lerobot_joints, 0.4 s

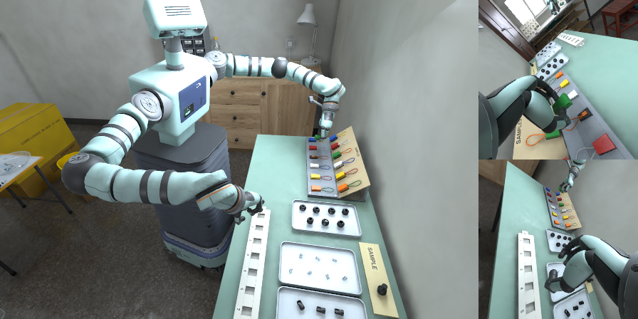R joints 52 88 -43 95 138 -70 -28, 504 -355 163, -1 0 -100, 49 87 0, 16, tips 14 20 91, 14 60 92, 6 37 63. L joints 79 52 -67 66 140 -75 -29, 596 164 111, -14 -6 -99, -29 96 -2, 8, tips 15 -24 90, 15 -53 92, 5 -38 53. Torso joints 207. Base. Camera 688 -729 688, -37 69 -62, 90 43 -6
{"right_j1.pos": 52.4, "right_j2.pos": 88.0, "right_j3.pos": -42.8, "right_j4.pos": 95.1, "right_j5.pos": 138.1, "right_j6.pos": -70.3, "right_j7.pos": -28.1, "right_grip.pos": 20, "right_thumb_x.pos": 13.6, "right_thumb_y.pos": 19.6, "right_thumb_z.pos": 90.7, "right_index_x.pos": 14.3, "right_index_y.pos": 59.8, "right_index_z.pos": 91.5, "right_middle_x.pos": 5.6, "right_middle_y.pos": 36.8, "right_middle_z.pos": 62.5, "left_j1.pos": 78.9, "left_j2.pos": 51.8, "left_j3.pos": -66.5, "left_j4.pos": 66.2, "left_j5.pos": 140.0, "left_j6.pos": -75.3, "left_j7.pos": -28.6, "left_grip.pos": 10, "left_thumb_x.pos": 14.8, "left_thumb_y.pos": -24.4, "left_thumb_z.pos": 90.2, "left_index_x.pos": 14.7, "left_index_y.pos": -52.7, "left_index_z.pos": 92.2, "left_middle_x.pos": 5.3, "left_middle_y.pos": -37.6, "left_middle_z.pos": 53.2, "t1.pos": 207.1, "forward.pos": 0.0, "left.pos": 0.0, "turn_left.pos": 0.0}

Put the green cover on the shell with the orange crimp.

{"right_j1.pos": 52.4, "right_j2.pos": 88.0, "right_j3.pos": -42.8, "right_j4.pos": 95.1, "right_j5.pos": 138.1, "right_j6.pos": -70.3, "right_j7.pos": -28.1, "right_grip.pos": 20, "right_thumb_x.pos": 13.6, "right_thumb_y.pos": 19.4, "right_thumb_z.pos": 90.8, "right_index_x.pos": 14.4, "right_index_y.pos": 59.4, "right_index_z.pos": 91.4, "right_middle_x.pos": 5.6, "right_middle_y.pos": 36.8, "right_middle_z.pos": 62.7, "left_j1.pos": 74.7, "left_j2.pos": 47.5, "left_j3.pos": -65.8, "left_j4.pos": 61.8, "left_j5.pos": 137.3, "left_j6.pos": -73.0, "left_j7.pos": -33.6, "left_grip.pos": 0, "left_thumb_x.pos": 15.1, "left_thumb_y.pos": -34.2, "left_thumb_z.pos": 85.3, "left_index_x.pos": 17.1, "left_index_y.pos": -41.5, "left_index_z.pos": 86.1, "left_middle_x.pos": 5.3, "left_middle_y.pos": -37.6, "left_middle_z.pos": 53.1, "t1.pos": 207.1, "forward.pos": 0.0, "left.pos": 0.1, "turn_left.pos": 0.0}
